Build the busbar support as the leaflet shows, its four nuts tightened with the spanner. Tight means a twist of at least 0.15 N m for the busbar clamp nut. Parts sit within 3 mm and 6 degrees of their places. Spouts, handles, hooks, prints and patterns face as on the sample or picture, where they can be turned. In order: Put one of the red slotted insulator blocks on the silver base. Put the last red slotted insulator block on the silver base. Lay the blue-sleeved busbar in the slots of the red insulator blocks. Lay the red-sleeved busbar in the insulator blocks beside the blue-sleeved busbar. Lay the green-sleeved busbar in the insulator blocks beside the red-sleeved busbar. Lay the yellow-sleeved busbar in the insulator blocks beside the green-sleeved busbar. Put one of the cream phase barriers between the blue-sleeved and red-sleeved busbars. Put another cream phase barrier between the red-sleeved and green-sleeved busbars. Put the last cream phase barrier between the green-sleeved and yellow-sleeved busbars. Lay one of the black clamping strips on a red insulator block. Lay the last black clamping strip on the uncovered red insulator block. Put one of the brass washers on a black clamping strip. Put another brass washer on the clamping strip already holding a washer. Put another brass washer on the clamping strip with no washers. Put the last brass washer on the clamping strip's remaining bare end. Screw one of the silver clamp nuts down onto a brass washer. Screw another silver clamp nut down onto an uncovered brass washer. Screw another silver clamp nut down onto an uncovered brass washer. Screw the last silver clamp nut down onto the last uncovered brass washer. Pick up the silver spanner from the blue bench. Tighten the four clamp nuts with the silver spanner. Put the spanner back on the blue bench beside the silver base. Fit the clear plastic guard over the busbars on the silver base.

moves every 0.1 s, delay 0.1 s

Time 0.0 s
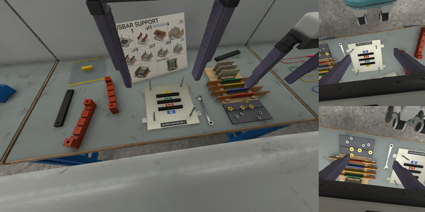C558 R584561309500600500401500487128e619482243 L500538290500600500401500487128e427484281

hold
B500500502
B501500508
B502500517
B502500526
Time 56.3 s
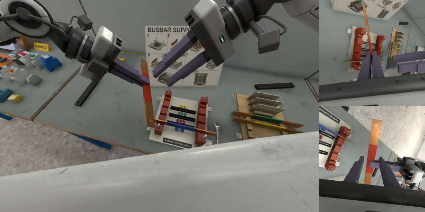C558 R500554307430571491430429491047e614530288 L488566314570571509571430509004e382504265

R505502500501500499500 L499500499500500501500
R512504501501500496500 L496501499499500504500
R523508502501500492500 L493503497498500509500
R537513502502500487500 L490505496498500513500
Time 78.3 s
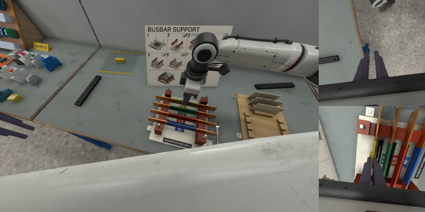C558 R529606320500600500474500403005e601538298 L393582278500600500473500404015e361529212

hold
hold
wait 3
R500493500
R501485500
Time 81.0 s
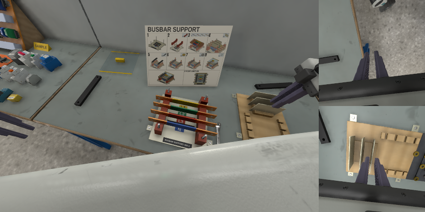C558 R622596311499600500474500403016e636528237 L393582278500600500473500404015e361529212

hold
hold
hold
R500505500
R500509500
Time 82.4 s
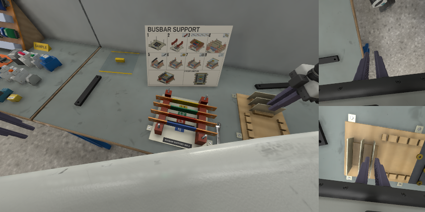C558 R622601311500600500474500403016e636528237 L393582278500600500473500404015e361529212

hold
hold
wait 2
R500492500
R499484500
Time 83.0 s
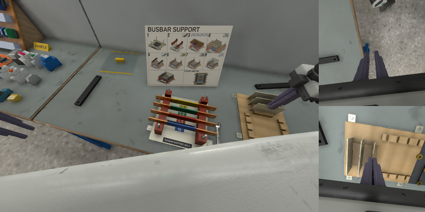C558 R622601311500600500474500403002e636528237 L393582278500600500473500404015e361529212

R492476499
R481472497
R463477494
R448484492
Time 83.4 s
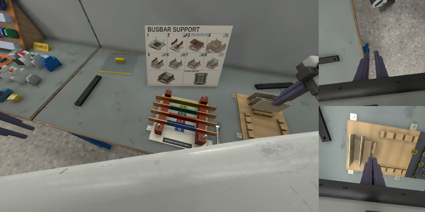C558 R618592310500600500474500403002e636528237 L393582278500600500473500404015e361529212

R442488491
R441489491
R441491491
R440493491
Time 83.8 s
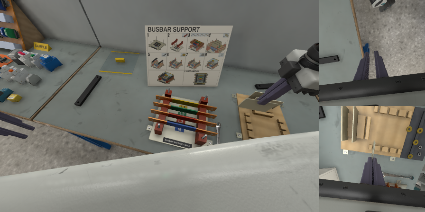C558 R594585307501600501474501403002e635528245 L393582278500600500473500404015e361529212

R440496490e488499543 Le499500500
R440498490
R440498491
R440500490
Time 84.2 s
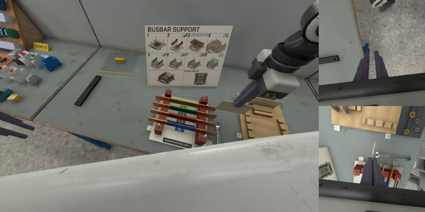C558 R567583303501600501474501403002e630528264 L393582278500600500473500404015e361529212

R439501490
R439501491e457497552
R440502491e450496548
R444506491e451498540
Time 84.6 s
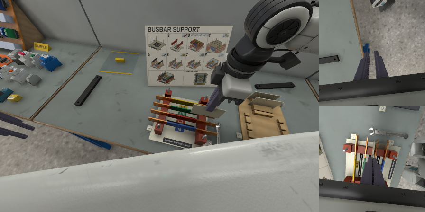C558 R540583299501600500474500403002e613527288 L393582278500600500473500404015e361529212

R461520494
R479533498
R493532499
R499522500
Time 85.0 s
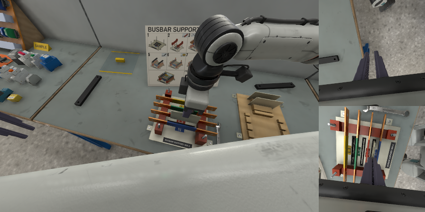C558 R523592296501600500474500403002e597530301 L394582278500600500473500404015e362529212

R500511500
hold
hold
hold
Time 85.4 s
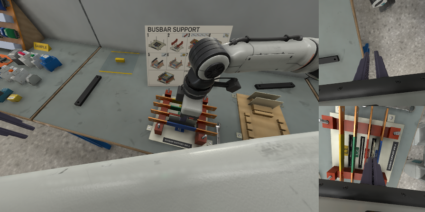C558 R522598296500600500474500403002e597534301 L393582278500600500473500404015e361529212

R501501500
R501503500
R500505500
R500506500
R500506500
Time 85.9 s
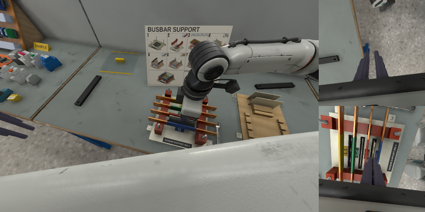C558 R522599296500600500474500403002e597534301 L393582278500600500473500404015e361529212

R500505500
R500505500500500500511
hold
R500501500
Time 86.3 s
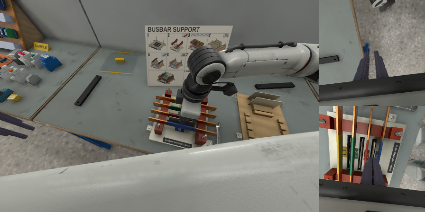C558 R523602296500600500474500403002e597536301 L393582278500600500473500404015e361529212

hold
hold
hold
hold
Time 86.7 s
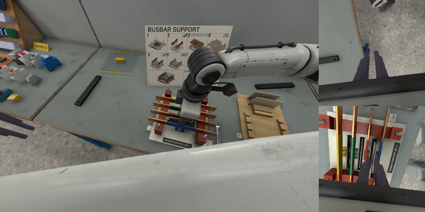C558 R522602296500600500474500403013e597536301 L393582278500600500473500404015e361529212

hold
hold
hold
hold
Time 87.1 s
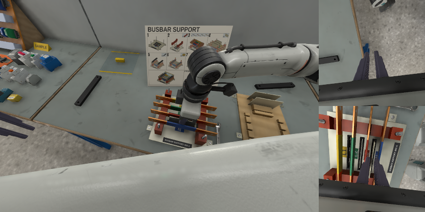C558 R523602296500600500474500403013e597536301 L393582278500600500473500404015e361529212

hold
hold
hold
hold
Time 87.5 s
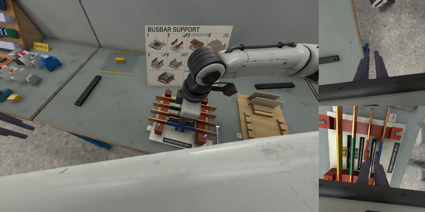C558 R523602296500600500474500403013e597536301 L393582278500600500473500404015e361529212

hold
hold
hold
hold
